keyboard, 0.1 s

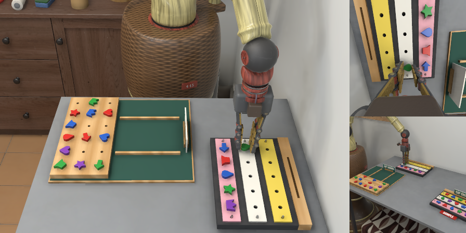R 199 820 880, -1 100 0, -100 -1 2, 23. Base. Camera 871, 0 64 77, 100 -1 0

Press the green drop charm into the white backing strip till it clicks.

> f4 x9
